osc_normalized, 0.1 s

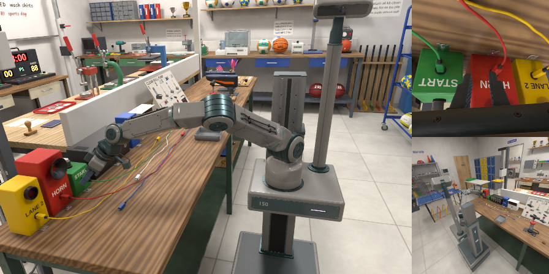R 369 -693 97, 20 -63 -75, 95 32 -1, 25. Base. Camera 1101 -26 618, -89 -25 -39, -26 97 -4

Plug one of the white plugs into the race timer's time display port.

[-0.094, 0.042, -0.004, 0.017, 0.011, 0.163, 0.55, 0.000, 0.000, 0.000]
